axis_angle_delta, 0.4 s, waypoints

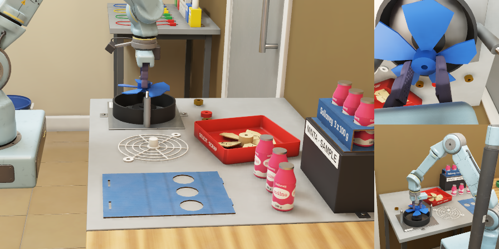R 446 270 100, -1 0 -100, 0 100 0, 34. Base. Camera 319 -1387 572, 14 93 -34, 99 -14 4

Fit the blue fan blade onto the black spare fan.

position: 0.0 0.0 -0.6; gripper: 2.5
base: 0.0 0.0 0.0
